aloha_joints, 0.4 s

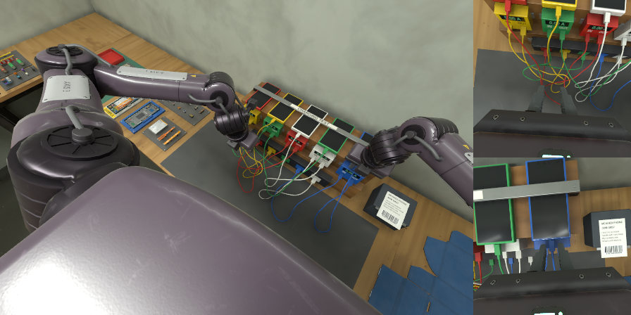R joints 72 20 -85 72 -69 -30 135, 607 -66 997, 33 0 -94, 0 -100 0, 22. L joints 57 72 -77 122 -63 -32 130, 439 271 1013, 36 0 -93, 0 -100 0, 28. Torso joints 888. Base. Camera 112 45 1584, 40 33 -86, 63 -78 0
[1.003, 1.260, -1.340, 2.134, -1.092, -0.566, 2.272, 0.26, 1.257, 0.342, -1.476, 1.254, -1.209, -0.531, 2.353, 0.20, 0.888, 0.000, 0.000, 0.000]

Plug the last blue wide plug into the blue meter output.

[1.000, 1.262, -1.341, 2.133, -1.087, -0.565, 2.268, 0.26, 1.368, 0.349, -1.503, 1.514, -1.370, -0.559, 2.667, 0.20, 0.889, 0.000, 0.000, 0.000]
